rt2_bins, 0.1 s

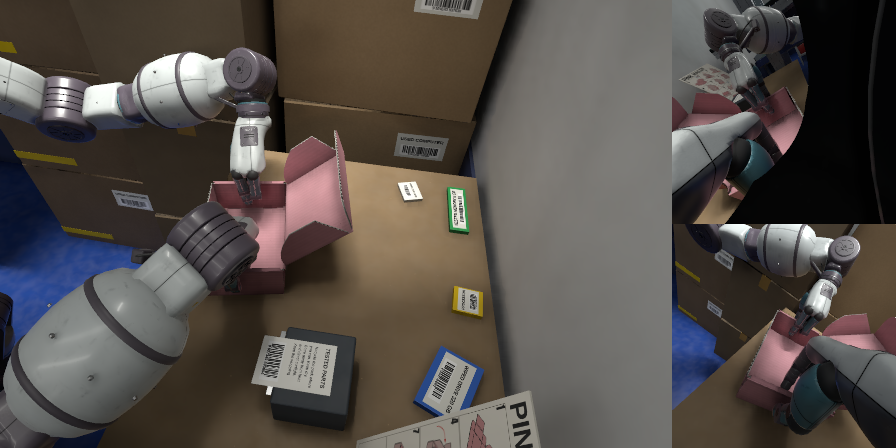R 745 -90 794, -2 -1 -100, 25 97 -1, 10, tips 22 38 152, 23 81 155, 8 54 89. L 773 120 782, -1 -3 -100, 4 100 -3, 2, tips 23 -36 153, 26 -61 154, 9 -56 79. Base. Camera 808 -544 1415, 16 66 -74, 98 -18 5

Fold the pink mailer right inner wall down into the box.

0 128 129 128 128 128 129 244 128 129 128 128 127 128 128 128 128 128 128 129 128 128 128 255 128 128 128 128 128 128 128 128 128 128 128 128
